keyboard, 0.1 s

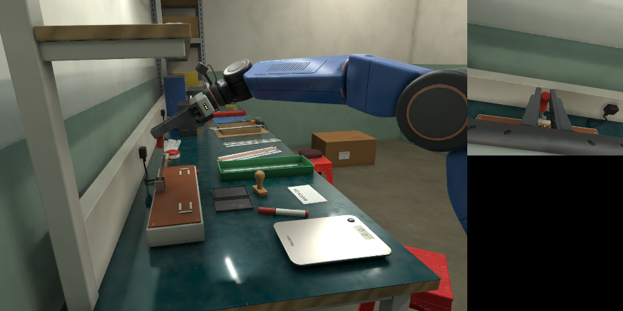R -216 180 809, -87 47 -14, -16 0 99, 18. Camera 408, -1 30 95, 100 3 0

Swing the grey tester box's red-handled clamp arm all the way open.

> a1 x4
